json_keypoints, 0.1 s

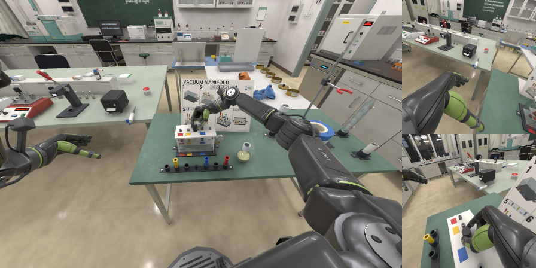R 588 -166 143, -39 58 -71, 83 56 0, 9, tips 15 29 124, 15 62 126, 7 45 63, -10 43 56, -22 42 51. L 530 232 199, 31 -64 -71, -90 -44 0, 96, tips 15 12 123, 21 -106 124, 4 -106 125, -13 -107 122, -28 -104 102. Base. Head -19 42. Camera 103 -28 549, 70 -24 -67, -32 -95 0
{"right": {"points": [634.8, -235.7, 228.3, 575.9, -174.0, 142.6, 600.3, -157.5, 142.7], "thumb": [15.2, 29.1, 124.2], "index": [15.2, 62.0, 126.0], "middle": [6.6, 45.2, 62.9], "ring": [-9.9, 43.3, 55.6], "little": [-21.8, 41.7, 51.2]}, "left": {"points": [493.0, 309.0, 284.1, 477.9, 207.2, 199.4, 582.3, 257.7, 199.4], "thumb": [15.1, 12.0, 123.1], "index": [21.1, -105.7, 124.2], "middle": [4.0, -106.2, 125.3], "ring": [-12.5, -106.9, 121.5], "little": [-28.1, -104.4, 102.2]}, "base": [0.0, 0.0, 0.000], "head": [-0.329, 0.733]}

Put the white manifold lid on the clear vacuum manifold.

{"right": {"points": [635.2, -236.8, 220.4, 579.5, -173.0, 134.8, 596.0, -161.6, 134.8], "thumb": [15.9, 38.0, 121.9], "index": [17.0, 51.7, 122.7], "middle": [6.6, 45.2, 62.8], "ring": [-10.0, 43.6, 55.4], "little": [-21.2, 41.0, 51.3]}, "left": {"points": [492.9, 309.1, 284.0, 477.9, 207.3, 199.3, 582.3, 257.9, 199.4], "thumb": [15.0, 12.0, 123.1], "index": [21.1, -105.6, 124.2]}, "base": [-0.1, -0.1, 0.000]}
